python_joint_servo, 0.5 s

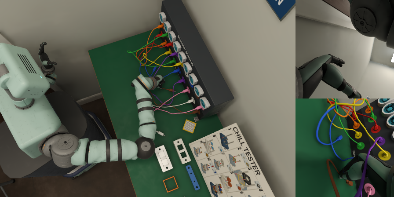R joints 80 54 -64 100 65 -88 66, 635 -175 814, 14 -35 -93, 93 36 1, 0, tips 11 34 105, 14 41 105, 5 37 57. L joints -29 23 -18 141 2 78 28, 253 229 983, 52 -50 69, -8 -84 -54, 81, tips 13 10 103, 18 -89 104, 3 -90 105. Torso joints 139. Base. Camera 332 -470 1875, 18 25 -95, 81 -59 0
right.servo_j([1.392, 0.945, -1.116, 1.751, 1.129, -1.529, 1.151])
right.gripper.move(0.000)
right.move_thumb(0.011, 0.034, 0.105)
right.move_index(0.014, 0.041, 0.105)
right.move_middle(0.005, 0.037, 0.057)
left.servo_j([-0.506, 0.397, -0.318, 2.452, 0.029, 1.360, 0.490])
left.gripper.move(0.081)
left.move_thumb(0.013, 0.010, 0.103)
left.move_index(0.018, -0.089, 0.104)
left.move_middle(0.003, -0.090, 0.105)
torso.move(0.139)
base.move(0.000, 0.000, 0.000)

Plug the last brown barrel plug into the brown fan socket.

right.servo_j([1.402, 0.965, -1.148, 1.882, 1.155, -1.624, 1.286])
right.move_thumb(0.013, 0.044, 0.103)
right.move_index(0.015, 0.036, 0.103)
right.move_middle(0.005, 0.036, 0.057)
left.servo_j([-0.506, 0.397, -0.318, 2.454, 0.031, 1.359, 0.490])
